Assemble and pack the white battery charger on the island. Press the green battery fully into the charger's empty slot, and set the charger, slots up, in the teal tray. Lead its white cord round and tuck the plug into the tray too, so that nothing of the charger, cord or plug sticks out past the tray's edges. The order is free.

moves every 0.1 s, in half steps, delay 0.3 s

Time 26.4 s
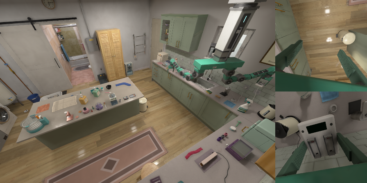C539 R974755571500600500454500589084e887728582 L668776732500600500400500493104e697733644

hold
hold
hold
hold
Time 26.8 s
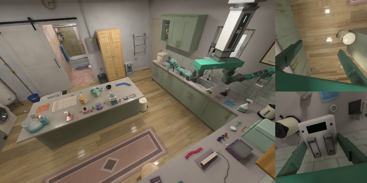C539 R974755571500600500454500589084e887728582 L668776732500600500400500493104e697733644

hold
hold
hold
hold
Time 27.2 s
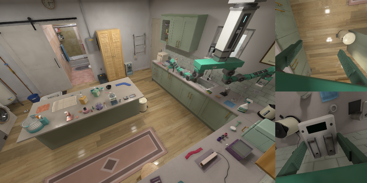C539 R974755571500600500454500589084e887728582 L668776732500600500400500493104e697733644

hold
hold
hold
hold
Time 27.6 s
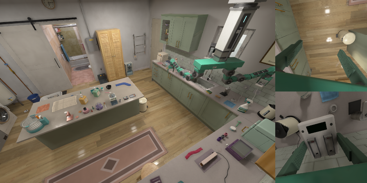C539 R974755571500600500454500589084e887728582 L668776732500600500400500493104e697733644

hold
hold
hold
hold
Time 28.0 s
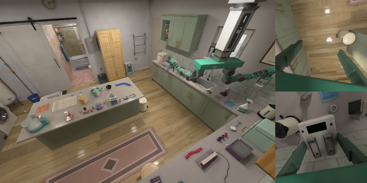C539 R974755571500600500454500589084e887728582 L668776732500600500400500493104e697733644

hold
hold
hold
hold
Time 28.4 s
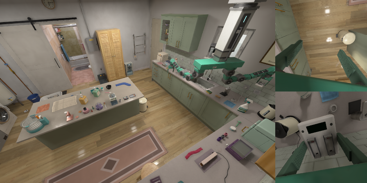C539 R974755571500600500454500589084e887728582 L668776732500600500400500493104e697733644

hold
hold
hold
hold
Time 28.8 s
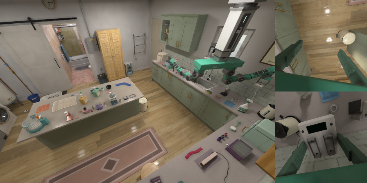C539 R974755571500600500454500589084e887728582 L668776732500600500400500493104e697733644

hold
hold
hold
hold
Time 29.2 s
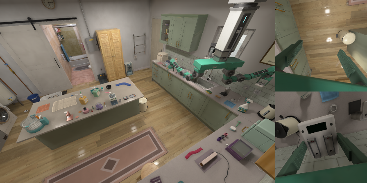C539 R974755571500600500454500589084e887728582 L668776732500600500400500493104e697733644

hold
hold
hold
hold
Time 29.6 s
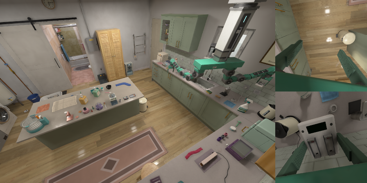C539 R974755571500600500454500589084e887728582 L668776732500600500400500493104e697733644

hold
hold
hold
hold
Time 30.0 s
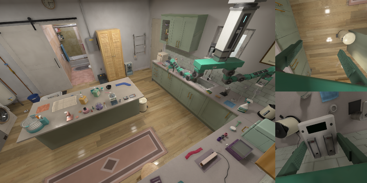C539 R974755571500600500454500589084e887728582 L668776732500600500400500493104e697733644

hold
hold
R500492500e500494500 L500494500e500494500
R500480500e500480500 L500480500e500480500
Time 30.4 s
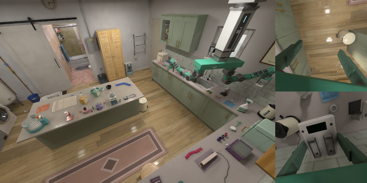C539 R974755571500600500454500589084e887728582 L668776732500600500400500493104e697733644

R500462500e500464500 L500462500e500464500
R500448500e500450500 L500450500e500452500
R500438500e500440500 L500440500e500446500
R500440500e500442500 L500444500e500446500
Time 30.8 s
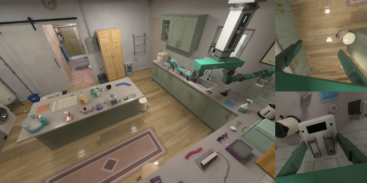C539 R974754571500600500454500589084e887726582 L668775732500600500400500493104e697732644

R500446500e500448500 L500450500e500450500
R500454500e500454500 L502456499e500454500
R501452502e500454500 L500454500e500454500
R501454502e500454500 L501454502e500454500
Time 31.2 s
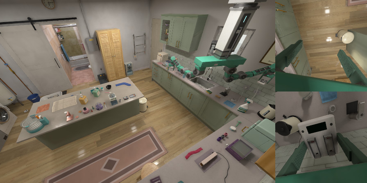C539 R974742571500600500454500589084e887715582 L668763732500600500400500493104e697721644

R500458500e500458500 L500460500e500456500
R500470500e499468498 L502472499e502464499
L500488500
hold
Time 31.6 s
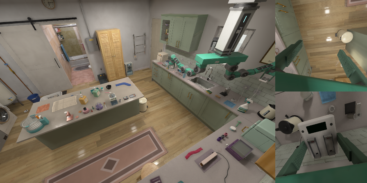C539 R974733571500600500454500589084e887706582 L668754732500600500400500493104e697712644

hold
hold
hold
hold
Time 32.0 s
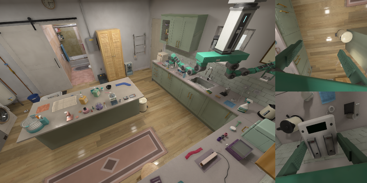C539 R974730571500600500454500589084e887702582 L668751732500600500400500493104e697708644

hold
hold
hold
B500502500
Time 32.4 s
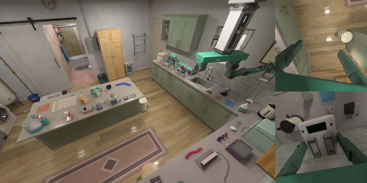C539 R974730571500600500454500589084e887702582 L668751732500600500400500493104e697708644

B500506501
B500512502
B500518503
B500524503
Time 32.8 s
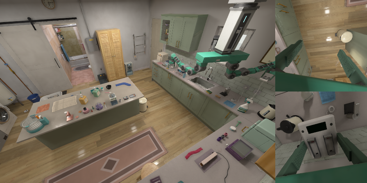C539 R974730571500600500454500589084e887702582 L668751732500600500400500493104e697708644

B500530504
B500535505
B500541506
B500546507
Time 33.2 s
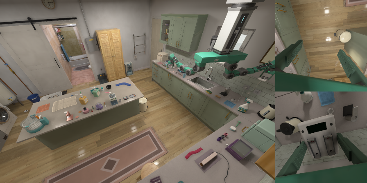C539 R967730572500600500454500589084e880702582 L660751731500600500400500492104e690708643

B500550508
B500554508
B500560509
B500563509
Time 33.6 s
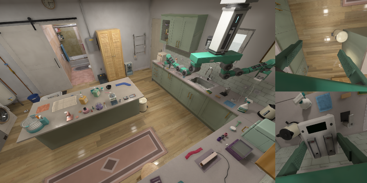C539 R948730574500600500452500588084e858702583 L637751727500600500401500490104e666708639

B500566510
B500570510
B500572511
B500574511
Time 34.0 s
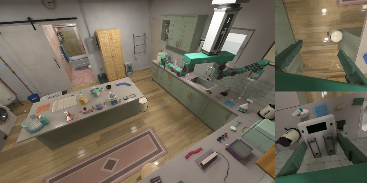C539 R926730577500600500450500587084e839702583 L613751722500600500401500488104e646708636

B500575511
B500577511
B500577511
B500577512
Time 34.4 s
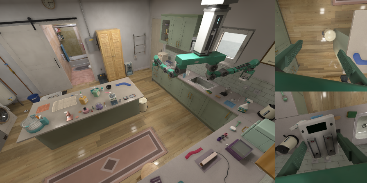C539 R897730579500600500447500585084e810702583 L579751714500600500401500485104e615708629

B500575512
B499575511
B499573510
R502496499 B500572510
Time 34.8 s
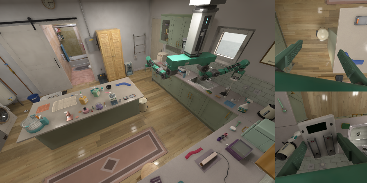C539 R865730580500600500444500583084e777702581 L542751705500600500402500481104e582708621

B500570511
B500567510
B500564510
B500560509
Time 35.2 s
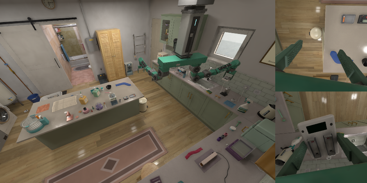C539 R830730580500600500441500581084e739702578 L504751694500600500402500478104e542708610

B500556508
B500552507
B500548507
B500543507
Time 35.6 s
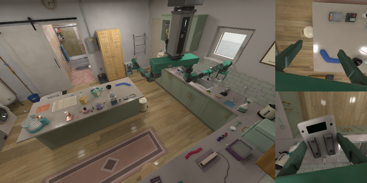C539 R807730580500600500439500580084e719702575 L477751685500600500403500475104e522708604

B500536506
B500531505
B500525503
B500520503
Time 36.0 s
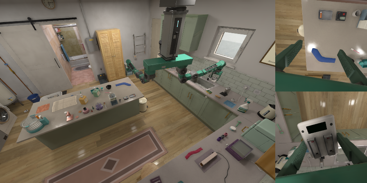C539 R785730578500600500438500578084e696702572 L453751676500600500404500473104e497708595

B500514502
B500507501
B501503500
B503502501
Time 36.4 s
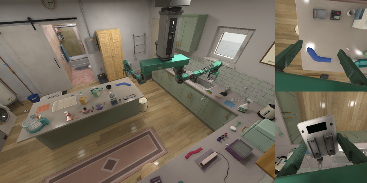C539 R775730578500600500437500578084e687702571 L442751672500600500404500472104e488708592

B505504503
B507507505
B510510506
B513513508
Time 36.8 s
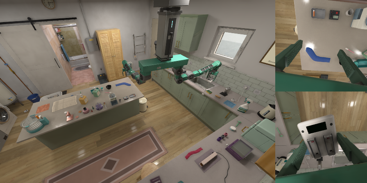C539 R773729578500600500437500577084e686702571 L441751672500600500404500472104e487708592

B516516509
B518518511
B520520512
B523522514
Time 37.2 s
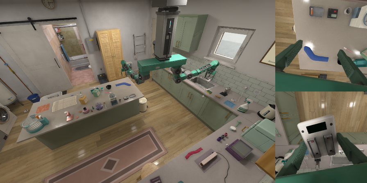C539 R767729585500600500435500576084e679702577 L432751672500600500405500470104e480708594

B526525515
B528527516
B530530518
B532532519
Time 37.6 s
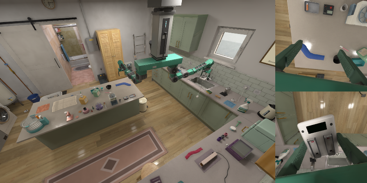C539 R756729596500600500433500574084e670702585 L419751673500600500406500467104e470708596

L500500500 B535534521
B537536522
B539539523
B540540524
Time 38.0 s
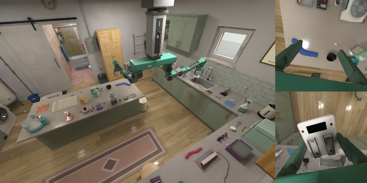C539 R739729614500600500429500570084e653702598 L398751673500600500407500462104e453708598

B542542525
B544544527
B545545527
B547547528
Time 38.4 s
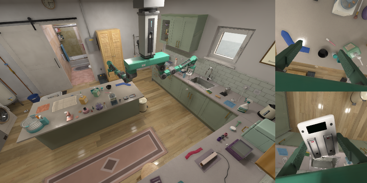C539 R714730635500600500425500566084e629702613 L370751671500600500410500456104e430708601

B548548529
B550550530
B550550530
B551552531
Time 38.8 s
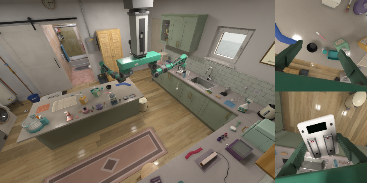C539 R683729658500600500420500559084e601702630 L338751667500600500414500449104e403708601

B553554532
B553554532
B555555533
B555555533
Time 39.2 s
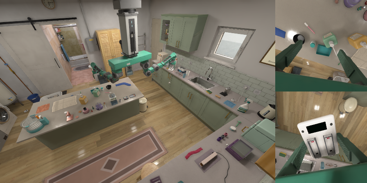C539 R641729684500600500414500551084e558702649 L297751658500600500419500441104e364708598

B556556534
B555556534
B556557534
B556557533
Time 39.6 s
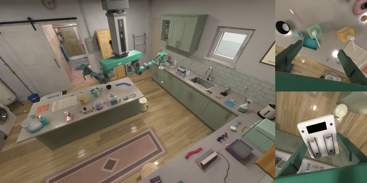C539 R605729702500600500410500544084e529702658 L264751647500600500425500434104e340708594

B555556533
B555556534
B556556534
B555555533
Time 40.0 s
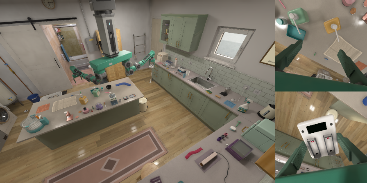C539 R560730719500600500406500534084e489702668 L226751630500600500432500427104e307708586

B555555533
B553554532
B553554532
B552553532
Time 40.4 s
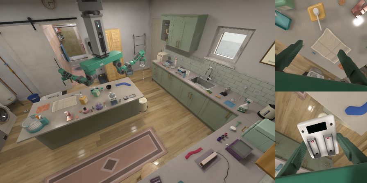C539 R508729733500600500403500524084e439702675 L186751608500600500440500420104e268708571

B551551531
B550550530
B549549529
B548548529
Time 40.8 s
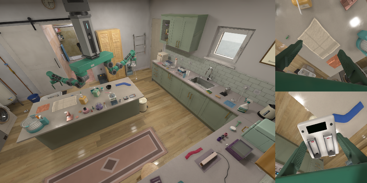C539 R469730739500600500401500516084e409702676 L158751588500600500447500415104e246708560

B546546528
B545545527
B542542525
B540540524
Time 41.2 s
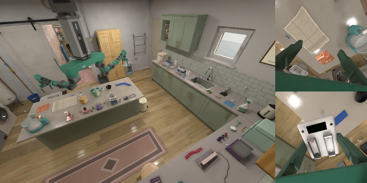C539 R428730743500600500400500507084e373702674 L131751566500600500454500411104e221708545

B537540524
B535540523
B533537521
B532534519
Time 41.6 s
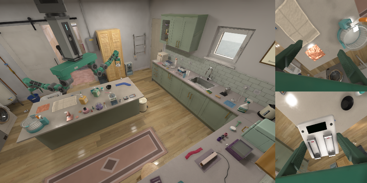C539 R392729743500600500400500500084e342702670 L109751544500600500461500408104e200708530

B530531518
B528529517
B526526516
B523523514
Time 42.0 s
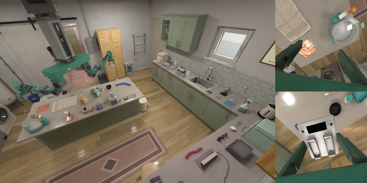C539 R361730739500600500400500493084e317702664 L092751523500600500467500406104e184708515

B521520513
B519518511
R501498502 B517516509
B514513508
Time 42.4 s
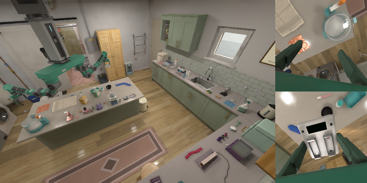C539 R339730736500600500401500489084e298702659 L080751508500600500471500404104e172708504

B511511507
B508508505
B505505503
B503502501
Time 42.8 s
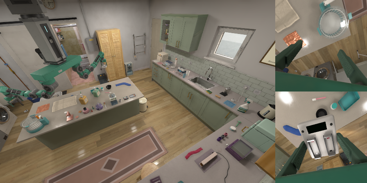C539 R325730734500600500401500486084e286702656 L072751498500600500474500403104e165708497

hold
hold
hold
hold
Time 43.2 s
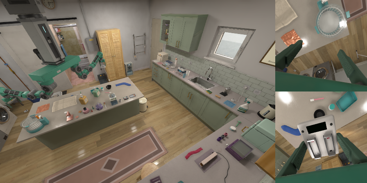C539 R320730733500600500401500485084e282702655 L070751495500600500475500403104e163708494

hold
hold
hold
hold
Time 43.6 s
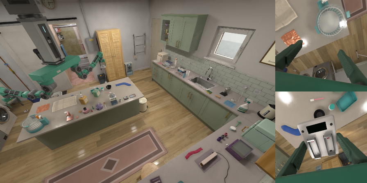C539 R320730733500600500401500485084e282702655 L070751495500600500475500403104e162708495

hold
hold
hold
hold
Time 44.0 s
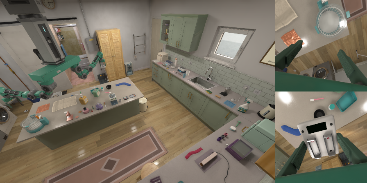C539 R320730733500600500401500485084e282702655 L070751495500600500475500403104e162708495

hold
hold
hold
hold
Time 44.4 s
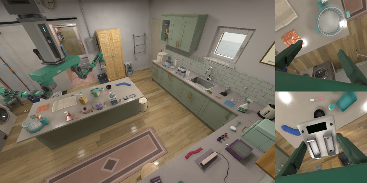C539 R320730733500600500401500485084e282702655 L070751495500600500475500403104e162708495

hold
hold
hold
hold
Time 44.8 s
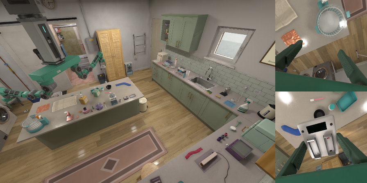C539 R320730733500600500401500485084e282702655 L070751495500600500475500403104e162708495

hold
hold
hold
hold
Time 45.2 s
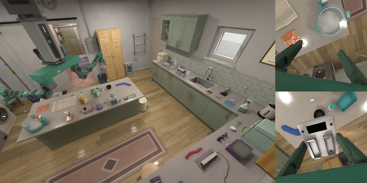C539 R320730733500600500401500485084e282702655 L070751495500600500475500403104e162708495

hold
hold
hold
hold
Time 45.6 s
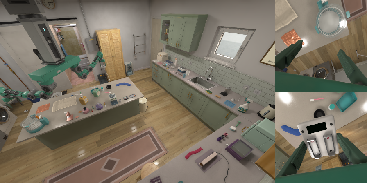C539 R320730733500600500401500485084e282702655 L070751495500600500475500403104e162708495

hold
hold
hold
hold
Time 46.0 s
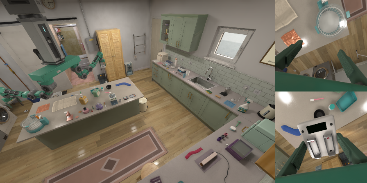C539 R320730733500600500401500485084e282702655 L070751495500600500475500403104e162708495

hold
hold
hold
hold
